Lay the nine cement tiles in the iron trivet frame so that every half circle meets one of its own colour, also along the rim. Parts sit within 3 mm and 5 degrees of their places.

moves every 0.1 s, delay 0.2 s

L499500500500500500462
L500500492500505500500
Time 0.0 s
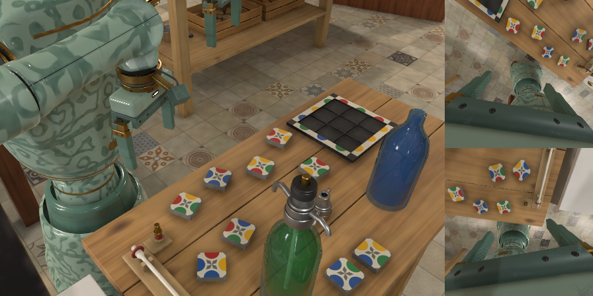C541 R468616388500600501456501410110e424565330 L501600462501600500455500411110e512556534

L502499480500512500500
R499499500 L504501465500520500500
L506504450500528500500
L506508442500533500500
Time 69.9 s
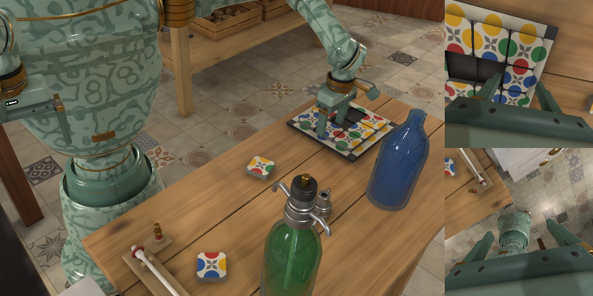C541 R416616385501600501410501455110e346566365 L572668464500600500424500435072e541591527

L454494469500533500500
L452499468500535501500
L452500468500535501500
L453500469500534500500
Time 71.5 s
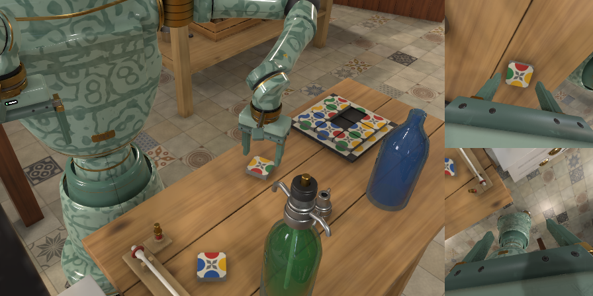C541 R416616385501600501410501455110e346565365 L523667432500600500412500548072e549597499

L500512500
L500508500
L500504501
L500501501
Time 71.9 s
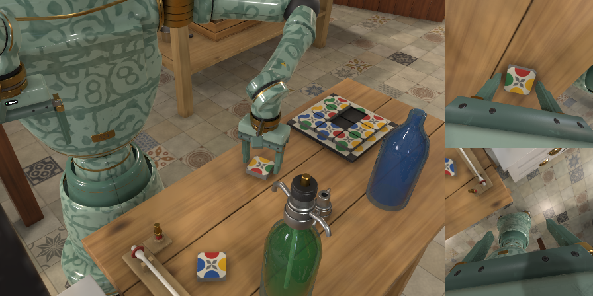C541 R416616385501600501410501456110e346566365 L523673431500600499412501548072e549599498

hold
L499499500500500500473
hold
hold
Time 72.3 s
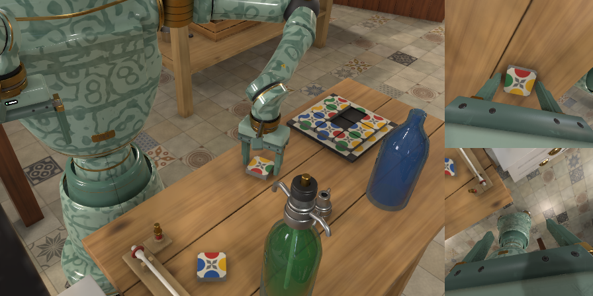C541 R416616385501600501410501456110e346565365 L523674431500600499412501548072e549599498

hold
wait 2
L502487502501499500500
L506475505501497500500
L518472514501491500500
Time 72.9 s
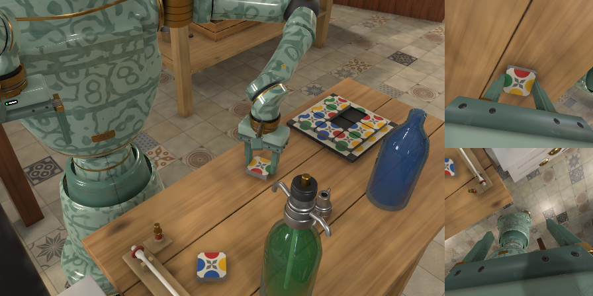C541 R416616385501600501410501455110e346565365 L523674431500600499412501548055e549600498

L532474525500484500500
L541483532500479501500
L545493535500477500500
L546498536501477500500
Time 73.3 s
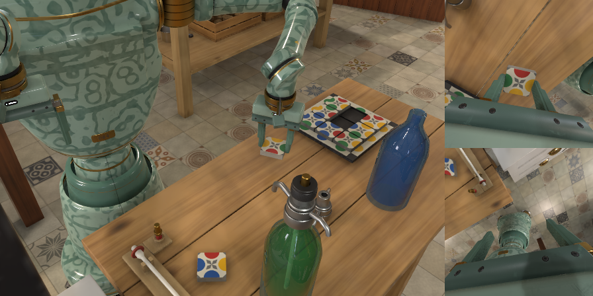C541 R416616385501600501410501455110e346566365 L534662439500600499405500532055e548595508

L548499537501476500500
L548500537500476499500
L548500537500476499500e490497521
L547499536500476499500e491500517
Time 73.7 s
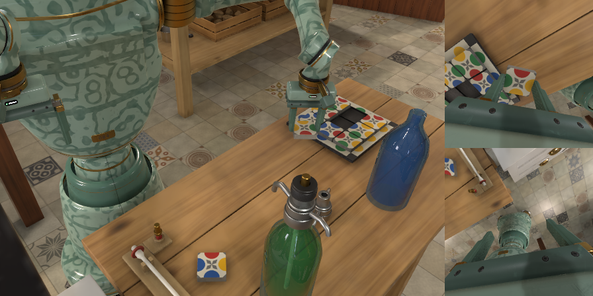C541 R416616385501600501410501456110e346566365 L555661455499600500400499496055e542591524

L547499536500476499500
L548500536500476499500
L547500535501477500500
L543503532501479499500
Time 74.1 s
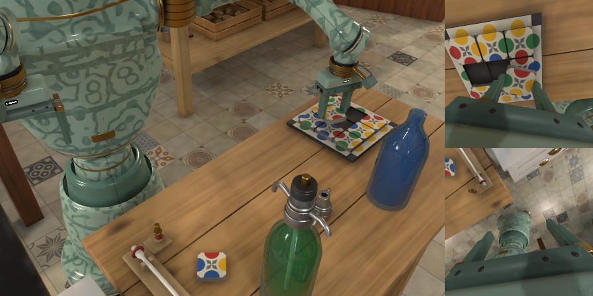C541 R416616385501600501410501456110e346566365 L576661471499600499408499460055e538590532

L536507527500482499500
L523511518500488499500
L511512508501495499500
L503508502
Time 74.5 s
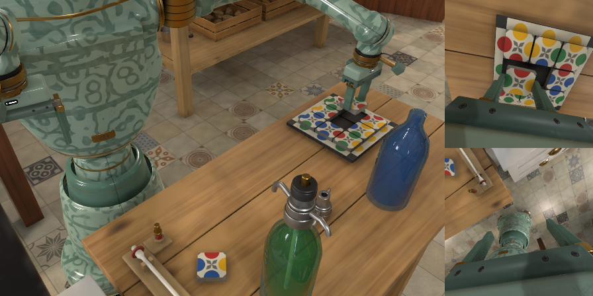C541 R416616385501600501410501455110e346566365 L594664484499600499424499435055e539590531

hold
hold
hold
L500503498499500500500
L499507498499500499500
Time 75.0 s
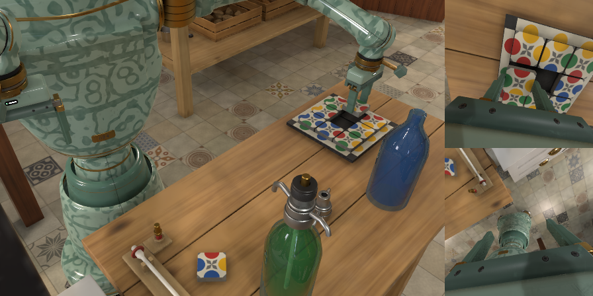C541 R416616385501600501410501456110e346566365 L595667486500600500426500433055e540591529

L499508499
L499508500
L500508500
L500506500
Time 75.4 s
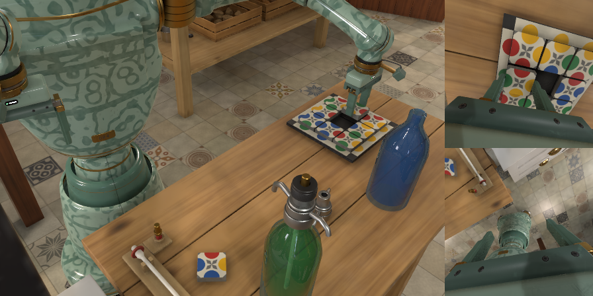C541 R416616385501600501410501455110e346566365 L595669485501600499426500433055e540591529

L500503500
L499502500500500500517
hold
hold
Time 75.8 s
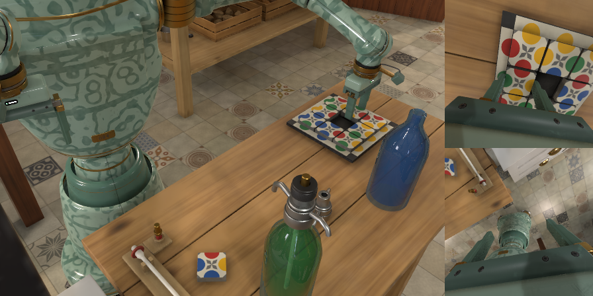C541 R416616385501600500410501455110e346566365 L595672485501600499426500433055e541591528

hold
hold
hold
L498488498
L493476493500500501500
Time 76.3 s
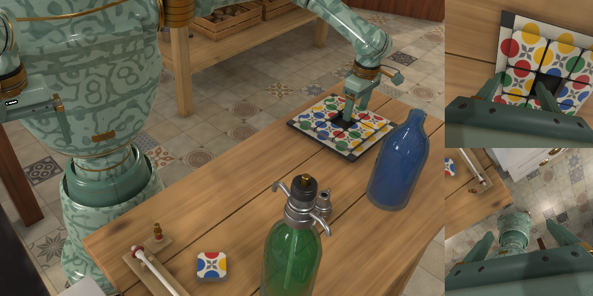C541 R416616385501600501410501456110e346566365 L595672485501600499426500433073e540591528

L481474480
L470479466e500501503
L462487459
L457495457
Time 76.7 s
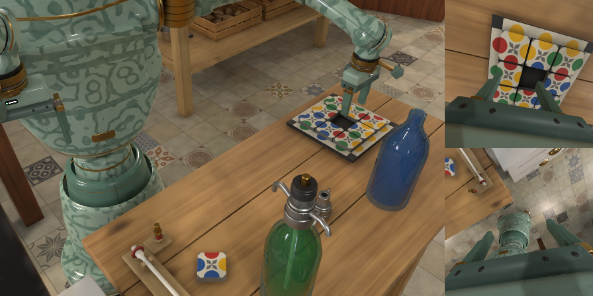C541 R416616385501600500410501456110e346566365 L589663478500600499426500433073e539590530

L454500458
L454500458
L454500458
L453500459501500500500
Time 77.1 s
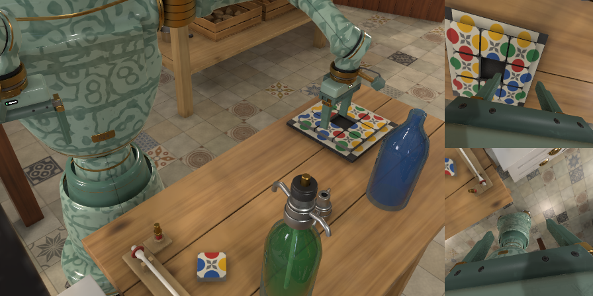C541 R416616385501600501410501456110e346566365 L571661460500600499426500433073e541591527

L453500459
L453500459
L455500459e511503461
L455499458499502501500e509502456
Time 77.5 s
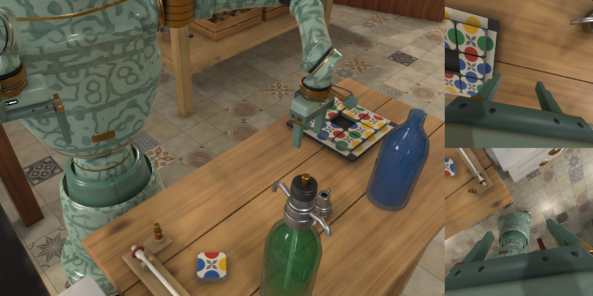C541 R416616385501600500410501456110e347566365 L550661442501600500426501433073e545593516

L457498458500508500500
L456500457500513501500
L458500455499516501500
L460500454499516500500
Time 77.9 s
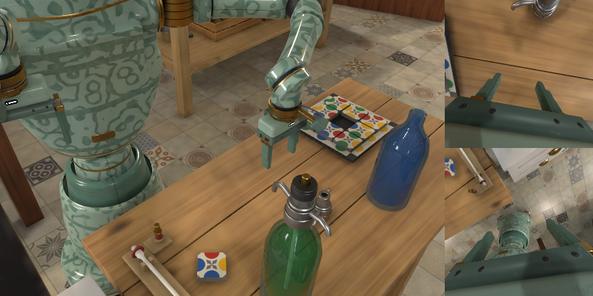C541 R416616385501600500410501455110e347566365 L530661423501600500421501439073e549595496

L463499452500516500500
L465499449500516500500
L467499447499516500500
L470499446499516500500
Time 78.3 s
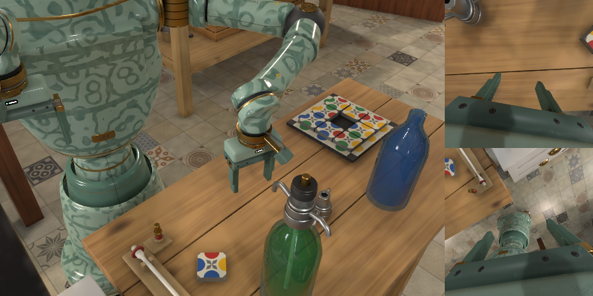C541 R416616385501600500410501455110e347566365 L512661402500600501408500460073e547597471

L474499444499516500500
L478500443499516500500
L483504447499515501500
L488508455499512500500
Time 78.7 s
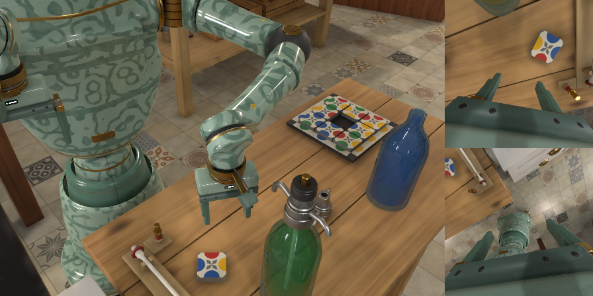C541 R416616385501600500410501455110e347566365 L499661379500600501401500483073e535599446

L494512471498508500500
L498512486498504500500
L501508496
L502503499
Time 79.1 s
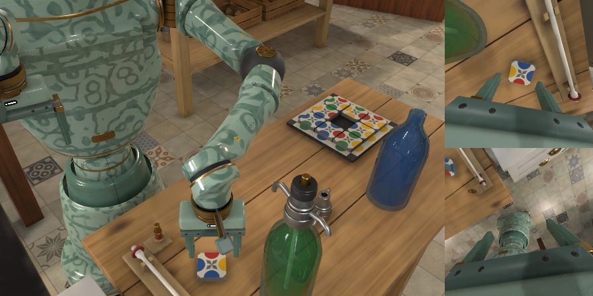C541 R416617385501600501410501455110e347566365 L493665362500600501400500499073e520603431

hold
hold
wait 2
L498504501
L495509501
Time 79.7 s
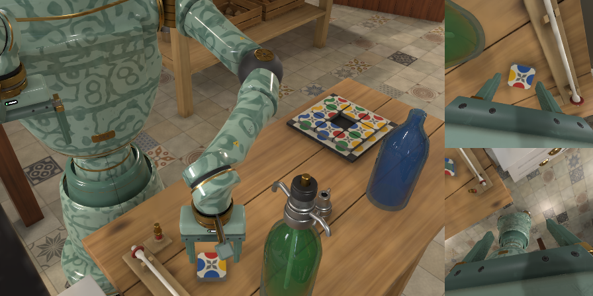C541 R416616385501600501410501455110e346566365 L494667362500600500400500499073e519605430

L496512501
L499512501
L500508500
L500503500
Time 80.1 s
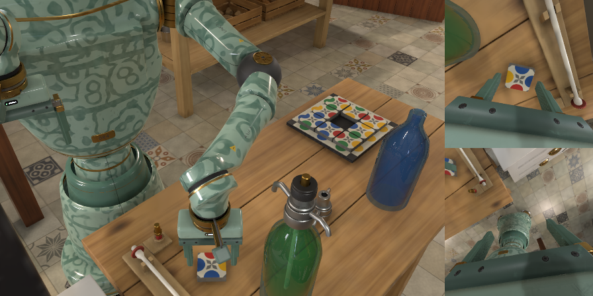C541 R416616385501600501410501456110e346566365 L492670362500600500400500499073e518607430

L499501501
L499500501500500500473
hold
L500499500
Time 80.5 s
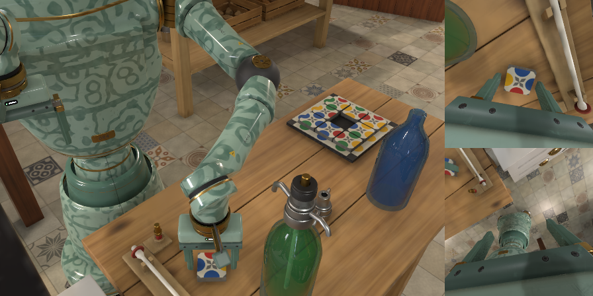C541 R416616385501600501410501456110e346566365 L492673362500600500400500499073e518608430

hold
hold
hold
L501487503500499500500
L503475508500498500500
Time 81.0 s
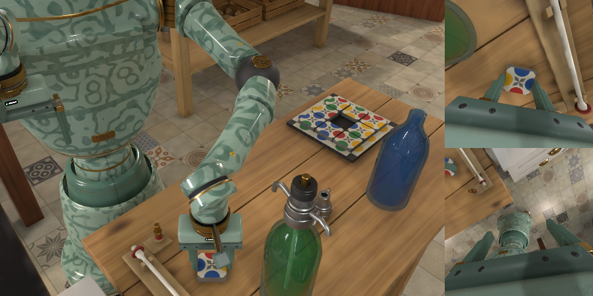C541 R416616385501600501410501455110e346566365 L492673362500600500400500499055e518608430

L510472523500493499500
L518477538500488500500
L524486546501486501500
L527494548501485500500
